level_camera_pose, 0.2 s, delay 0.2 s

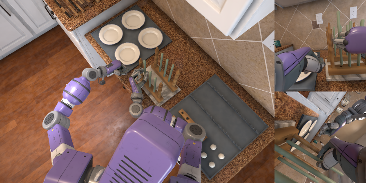R -4 926 434, 64 0 77, -77 0 64, 7, tips 14 36 124, 23 58 125, 6 59 125, -10 43 56. L -114 1006 471, 57 82 -5, -54 33 -78, 0, tips 35 -65 102, 21 -42 64, 6 -40 64, -10 -38 59. Base. Camera 1118, -5 94 33, 100 5 0
R499732359564500577423500564007t500500500i500500500m500500500r500500500 L471751368557582495446533422000t500500500i500500500m500500500r500500500 B500500500

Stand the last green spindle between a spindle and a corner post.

R499734358564499577423496564000t501510497i500495498m500495498 Lt500499499r500500501
